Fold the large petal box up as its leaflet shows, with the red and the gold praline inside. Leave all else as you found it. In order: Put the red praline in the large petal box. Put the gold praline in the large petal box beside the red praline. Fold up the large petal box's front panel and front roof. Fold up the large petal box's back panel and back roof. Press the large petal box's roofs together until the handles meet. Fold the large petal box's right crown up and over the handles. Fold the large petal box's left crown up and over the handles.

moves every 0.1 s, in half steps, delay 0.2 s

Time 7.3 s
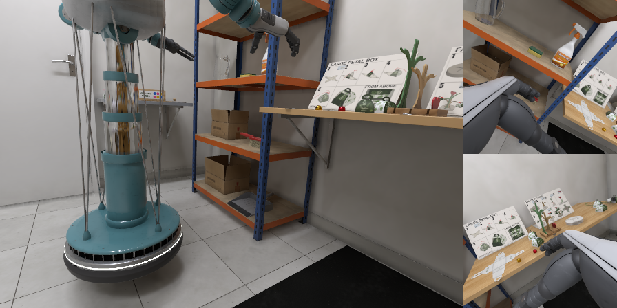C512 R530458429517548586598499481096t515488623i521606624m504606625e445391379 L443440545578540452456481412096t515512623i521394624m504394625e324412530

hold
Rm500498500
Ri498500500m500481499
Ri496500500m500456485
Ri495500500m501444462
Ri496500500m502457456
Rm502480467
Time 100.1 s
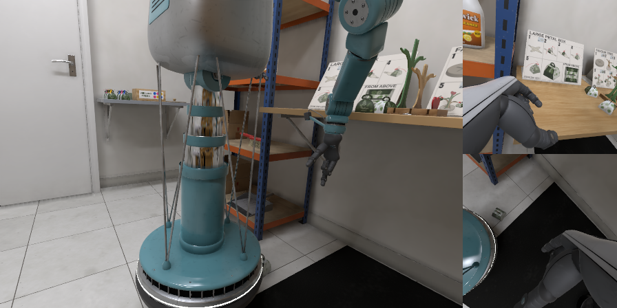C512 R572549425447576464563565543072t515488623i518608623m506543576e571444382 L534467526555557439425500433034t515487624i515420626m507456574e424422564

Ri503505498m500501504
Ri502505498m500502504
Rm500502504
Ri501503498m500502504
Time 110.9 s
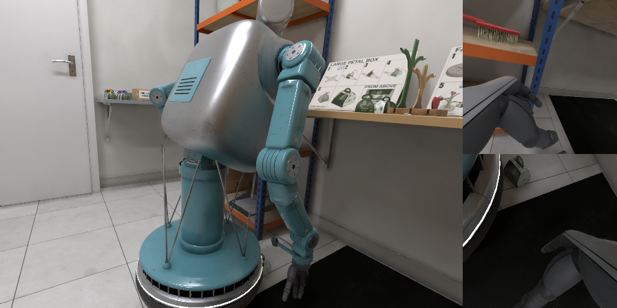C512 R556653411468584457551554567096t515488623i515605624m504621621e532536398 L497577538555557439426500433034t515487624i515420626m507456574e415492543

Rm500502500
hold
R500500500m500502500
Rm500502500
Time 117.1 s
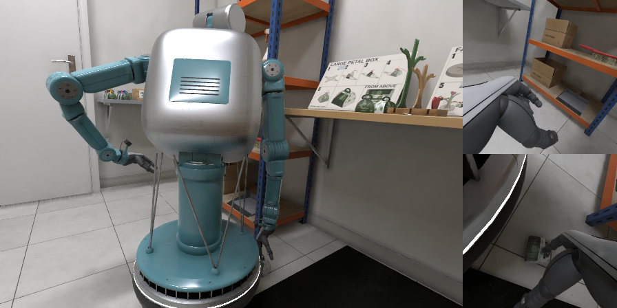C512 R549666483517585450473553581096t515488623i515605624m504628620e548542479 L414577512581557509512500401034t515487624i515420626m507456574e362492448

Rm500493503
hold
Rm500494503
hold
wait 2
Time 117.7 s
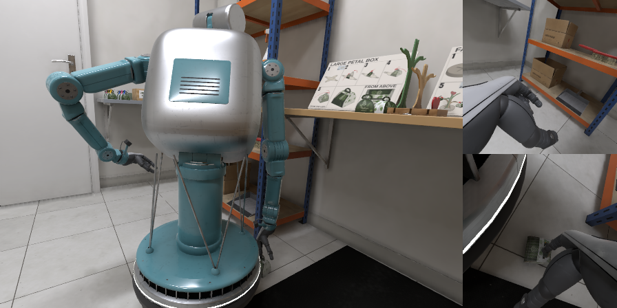C512 R549666483517585450473553581096t515488623i515605624m504622623e548542479 L414577512581557509512500401034t515487624i515420626m507456574e362492448

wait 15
R500498500
hold
R499498498
hold
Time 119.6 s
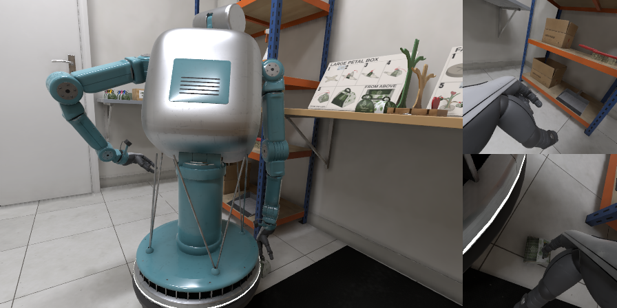C512 R549666483517585450473553581096t515488623i515605624m504621624e547542478 L414577512581557509512500401034t515487624i515420626m507456574e362492448

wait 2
Rm500495501
Rm500493502
hold
Rm500494501
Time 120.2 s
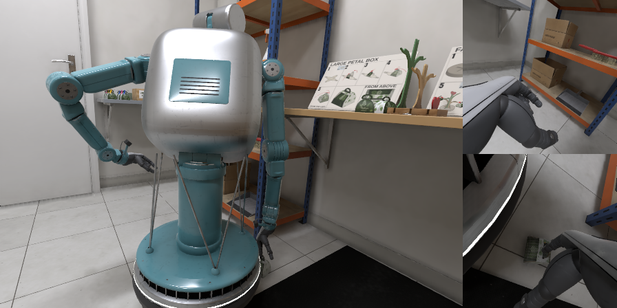C512 R549666483517585450474553580096t515488623i515605624m504619624e547542478 L414577512581557509512500401034t515487624i515420626m507456574e362492448

Rm500494502
Rm500493502
Rm500492502
Rm500494501
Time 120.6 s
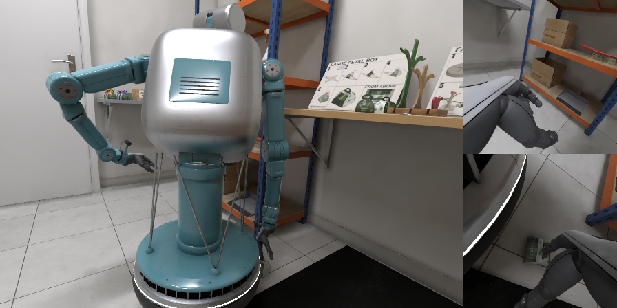C512 R549666483517585450473553581096t515488623i516604624m504612626e547542478 L414577512581557509512500401034t515487624i515420626m507456574e362492448

Rm501497500
Rm502500499
Rm502502498
Rm503503498
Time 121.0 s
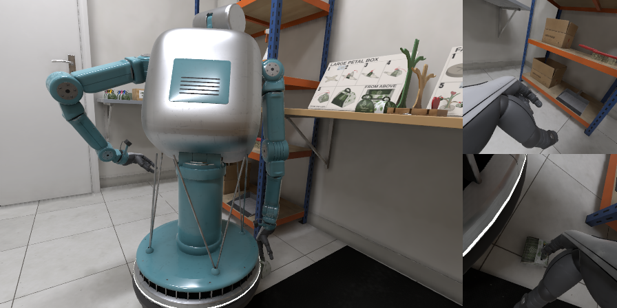C512 R549666483517585450473553581096t515488623i516604624m503609626e547542478 L414577512581557509512500401034t515487624i515420626m507456574e362492448

Rm503502498
Rm503499499
Rm502495501
Rm500494501
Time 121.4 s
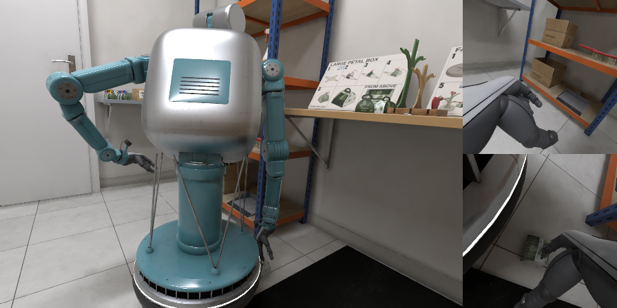C512 R549666483517585450473553580096t515488623i516605624m505612624e547542478 L414577512581557509512500401034t515487624i515420626m507456574e362492448

Rm499495501
Rm498493502
R500498500m499497501
R500494500m500497501
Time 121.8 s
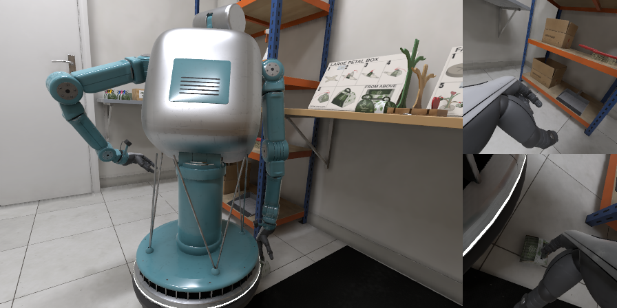C512 R549666483517585450473553581096t515488623i516604624m504607625e547542478 L414577512581557509512500401034t515487624i515420626m507456574e362492448

R500490500m502499500
R500488500m503499500
R499488498m503500500
R496486498m503500500
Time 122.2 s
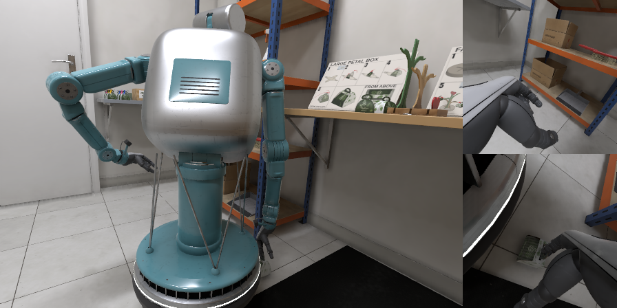C512 R549664483517585450473553580096t515488623i516604624m504606625e547541473 L414577512581557509512500401034t515487624i515420626m507456574e362492448

R496484498m503500500
R498482497m502500500
R498482497m501500500
R499486498m500499500
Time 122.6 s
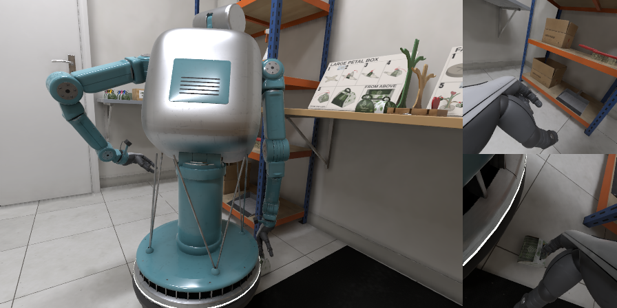C512 R548661483517585450473553580096t515488623i517604624m505607625e546539466 L414577512581557509512500401034t515487624i515420626m507456574e362492448

R497492499m499499500
R499496498m498498500
R500498500m498498500
Rm499498500
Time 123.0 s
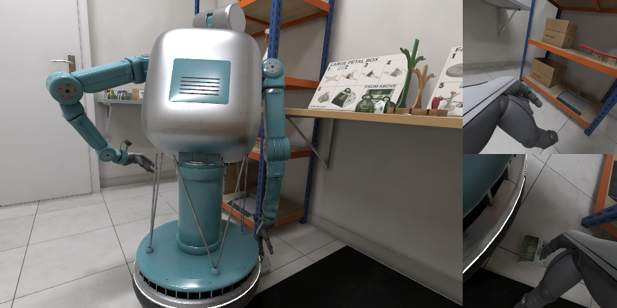C512 R548659482517585450473553580096t515488623i516605624m504607625e546538463 L414577512581557509512500401034t515487624i515420626m507456574e362492448

Rm501498501
Rm503499501
Rm504499501
Rm504500500
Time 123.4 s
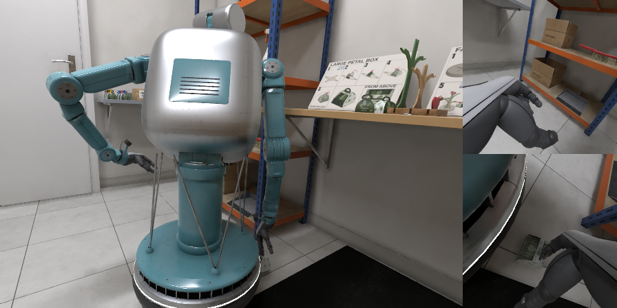C512 R548658482517585450473553580096t515488623i516605624m503606625e546538463 L414577512581557509512500401034t515487624i515420626m507456574e362492448

hold
Rm503500499
R500498500m501500499
R501494497m500500499
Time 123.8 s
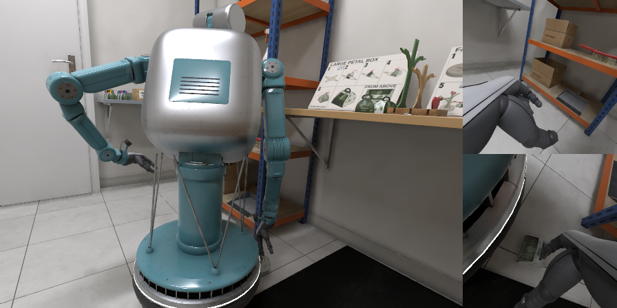C512 R548658482517585450473553580096t515488623i517605624m505607625e546538463 L414577512581557509512500401034t515487624i515420626m507456574e362492448

R499488496m499499500
R500484493m499499501
R502478489m499498501
R505472482500504500500m499498502
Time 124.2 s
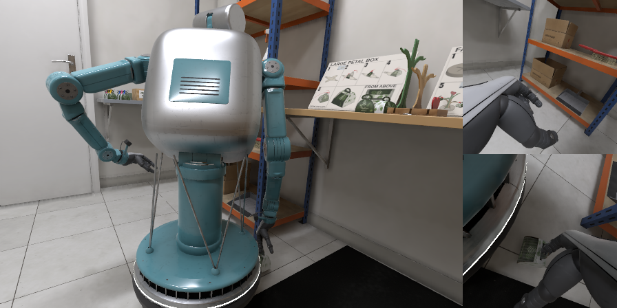C512 R548656482517585450473553581096t515488623i516605624m504607625e546536460 L414577512581557509512500401034t515487624i515420626m507456574e362492448

R508468476500508500500m500498502
R510468467500510500500m502498501e512474456
R512468461500514500500m503498500e523470456
R514470455500518500500m504501499e526468456
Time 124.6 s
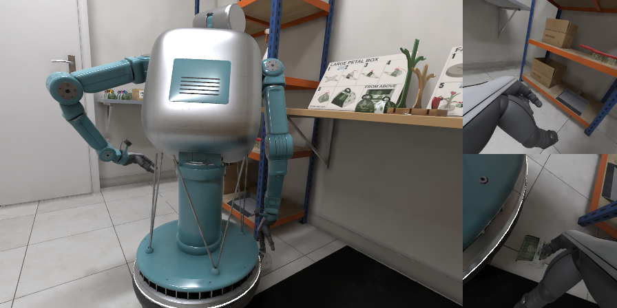C512 R549650478515585449477553581096t515488623i516605624m503606627e547532451 L414577512581557509512500401034t515487624i515420626m507456574e362492448

R514470452500520500500m504503498e516466458
R516470448500520500500e507466460
R518470447500520500500m502502498e503466462
R516472448500520500500m501500499
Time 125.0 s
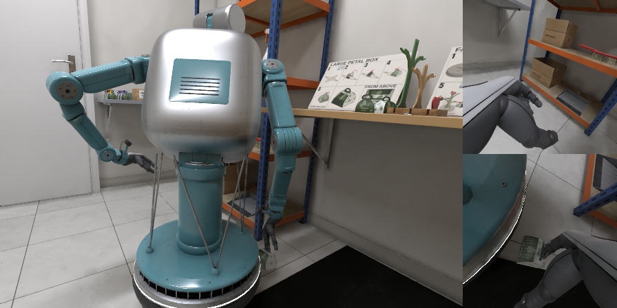C512 R552644468508585448488553584096t515488623i517605624m505608625e550524442 L414577512581557510512500401034t515487624i515420626m507456574e362492448

R517472450500520500500m499498500
R516472451500520500500m498495501
R514474455500518500500m498495502
R511478462500516500500m498496502
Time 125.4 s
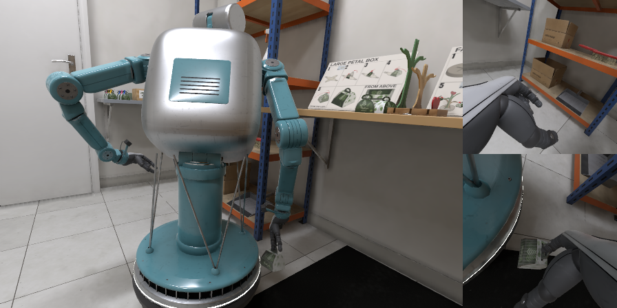C512 R555638457500585447500553585096t515488623i516605624m504609624e552517434 L414577512581557509512500401034t515487624i515420626m507456574e362492448

R510484472500512500500m500497502
R508490483500508500500m502498502
R503496491m504500501
Rm504501499
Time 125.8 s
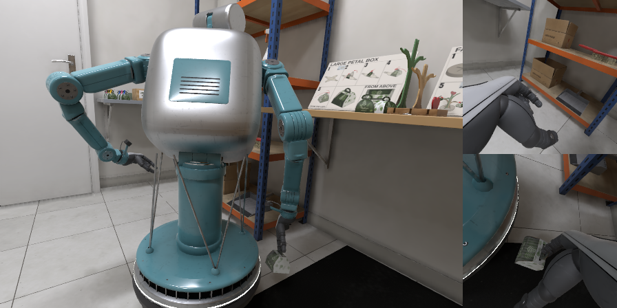C512 R557633449494585447509553584096t515488623i516605624m502605626e553512431 L414577512581557509512500401034t515487624i515420626m507456574e362492448

Rm504503498
hold
Rm502503498
Rm501501498
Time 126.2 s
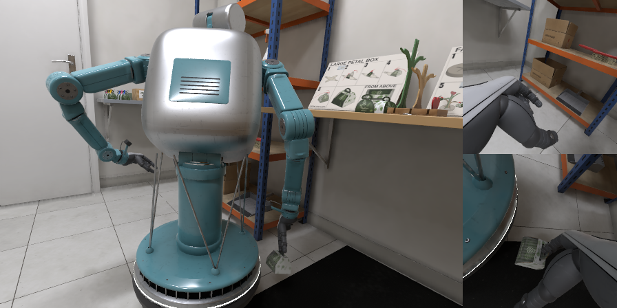C512 R558633449494585447510553584096t515488623i517605624m505607625e553512431 L414577512581557509512500401034t515487624i515420626m507456574e362492448

Rm500499499
Rm499497501
Rm498496502
R500498500m499497502 L500498500
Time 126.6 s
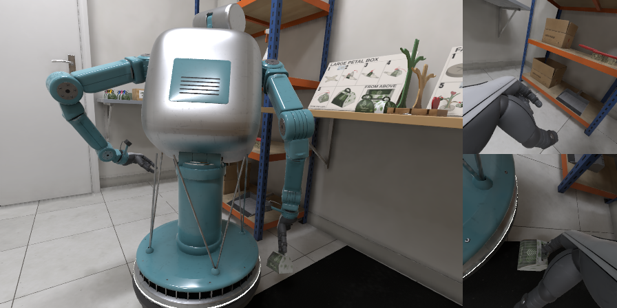C512 R558633449494585447510553584096t515488623i516605624m505609624e553512431 L414577512581557509512500401034t515487624i515420626m507456574e362492448

R501492502m499497502 L500492500
R499486503m501497502e502488496 L500486500e494486502
R498480501m502497501e503482493 L500478500e491482501
R500474500m504498500e503476491 L500472500e493476500
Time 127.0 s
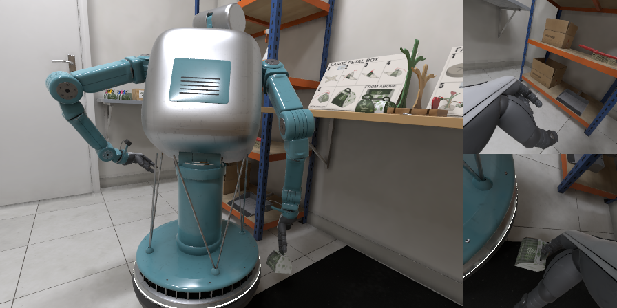C512 R558632449494585447510553584096t515488623i516605624m503606626e553511430 L414576512581557509512500401034t515487624i515420626m507456574e362490448

R500468500500500500500m504499499e502472489 L499468503e493472497
R501460502m504501499e501464487 L501460502503500501500e492466496
R500456500m503502498e500460486 L500456500e492462496
R501450502m502502498e501458483 L500450500e489456495
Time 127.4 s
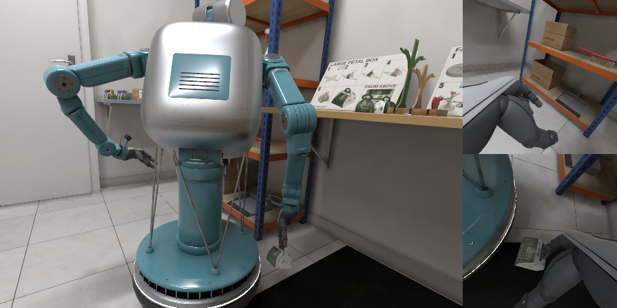C512 R557626449494585448510553584096t515488623i517604624m505606626e553504428 L414569513581557510512500401034t515487624i515420626m507456574e360484447

R500446500500500500500m500502499e500454478 L500444500e488452493
R502454499m499500500e501460483 L500454500e491460494
R500458500m498498502e500464486 L500460500e494464494
R500460500e501464487 L500460500e494464494
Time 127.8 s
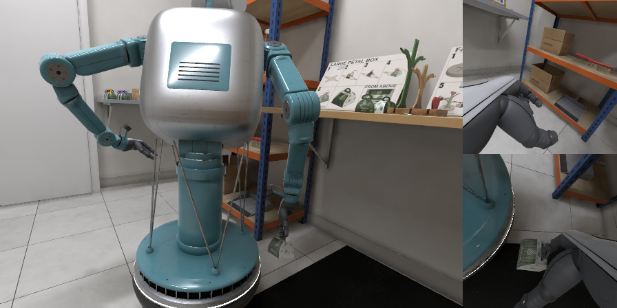C512 R558614450494585448510553585096t515488623i517605624m504609624e553495424 L414557513581557510512501401034t515487624i515420626m507456574e358475446

R500462500m499497502e501466490 L499460498e495466496
R500458500m501496502e501464487 L500458500e494462494
R500458500m502496501e501464487 L500458500e495464496
R500458500m503496500e501464487 L500458500e495462496
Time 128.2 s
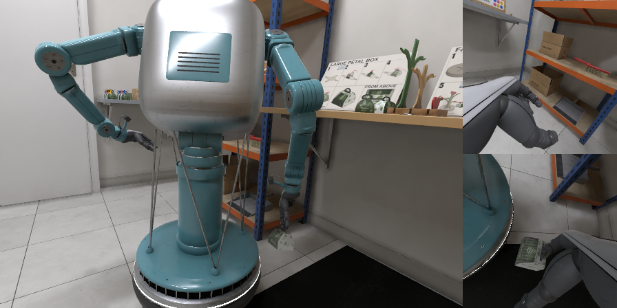C512 R558606450494585448510553584096t515488623i516605624m503607626e553488421 L414549513581557510512501401034t515487624i515420626m507456574e357467445

R500460500m504499499e499464488 L500460500e495464496
R500462500m504502498e501466490 L500462500e495466496
R500462500m503503498e501466490 L500462500e495466496
R500460500m502503498e501464490 L500460500e495464496
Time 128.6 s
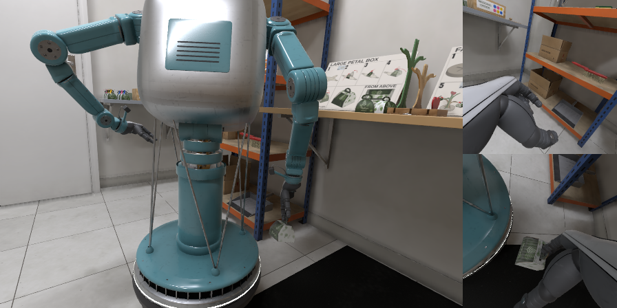C512 R558596450494585448510552585096t515488623i517604624m505606625e554480419 L414539513581557510512501401034t515487624i515420626m507456574e356459444

R500456500m501502499e501462487 L500456500e495462496
R500460500m500500501e501466490 L500460500e497466495
R500464500m499497502e502466492 L500464500e498466497
R500458500m498497502e501462490 L500458500e496462498
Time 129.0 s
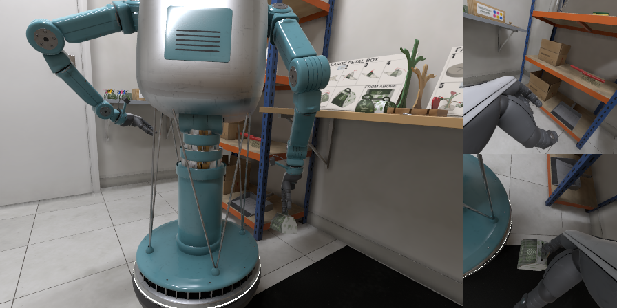C512 R558588450494585448510553585096t515488623i517605624m505609624e554473416 L414531513581557510512501401034t515487624i515420626m507456574e355451443

R500456500m498496502e501462490 L500456500e496460498
R499460498m499495502e501462490 L500460500e496462498
R499462498m501495501e502464492 L500462500e498464497
R500456500m502497500e501462490 L500458500e497460495
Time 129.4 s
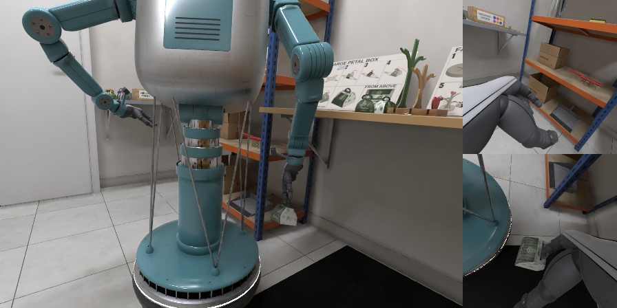C512 R558579450494585448510552585096t515488623i516605624m503607626e554465415 L414523513581557510512501401034t515487624i515420626m507456574e354443442

R500456500m504501499e501462490 L500456500e496460498
R500460500m504503498e502464492 L500460500e496462498
R500462500m504503498e503466493 L500462500e497464499
R500462500m503503498e501466494 L500462500e499464498
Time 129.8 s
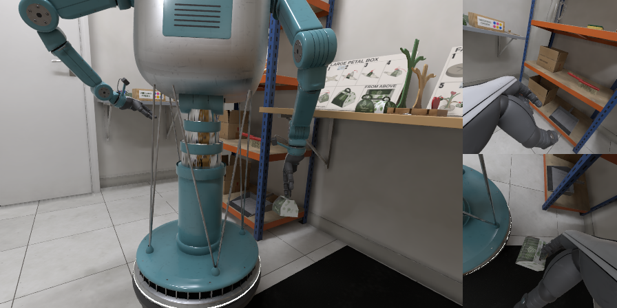C512 R558570449494585448510552585096t515488623i516605624m504605626e554457413 L414514513581557510512501401034t515487624i515420626m507456574e353435442

R500460500m502502499e501462494 L499460498e498462497
R500458500m501501500e503462493 L499458498e499460498
R502458499m500498502e503460493 L500458500e497460499
R502456499m499497502e502460492 L501456502e497458499
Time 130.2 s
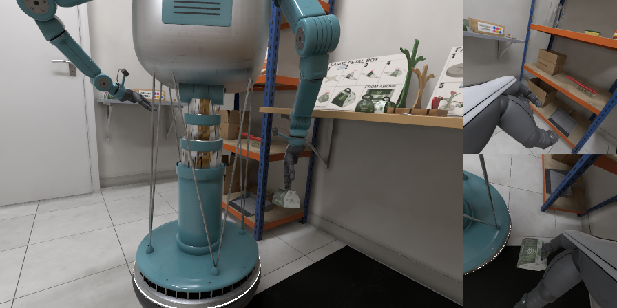C512 R558562449494585448510553584096t515488623i517606624m505609624e555449411 L414505512581557510512501401034t515487624i515420626m507456574e353427441

R499456498m498497502e502460492 L500458500e497460499
R499460498m498495502e501462494 L500460500e497462499
R499460498m499495501e502462496 L500460500e497462499
R500458500m501496500e504460495 L500458500497500499500e497458499
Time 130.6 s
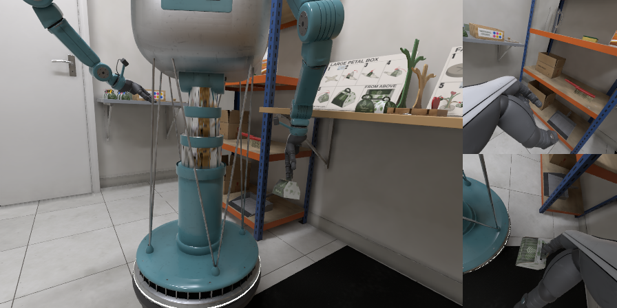C512 R558552449494585448510553584096t515488623i516605624m503607626e555441410 L414495513581557510512501401034t515487624i515420626m507456574e352418441

R500456500m502500499e502460496 L500458500e497458499
R500458500m504503498e502460496 L500458500500500500500e497458499
R502458499e502460496 L499458498e497458499
R502460499m504504498e503462498 L500462500e498460501
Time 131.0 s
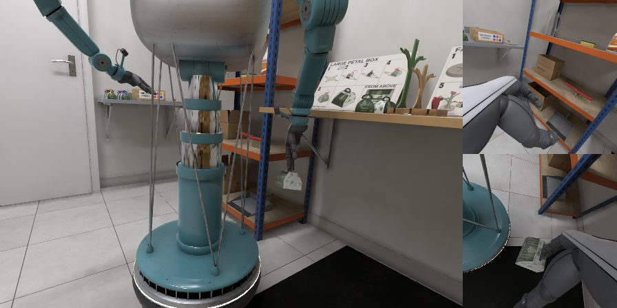C512 R558543449494585448510553585096t515488623i516605624m503605626e556432409 L414487513581557510512500401034t515487624i515420626m507456574e352409441

R499466498e501464502 L500466500e501464502
R500472500m502502500e501470504 L500472500e501470502
R500478500m501499501e501478502 L500480500e501478502
R500486500m500497502e503486501 L500486500e499486503
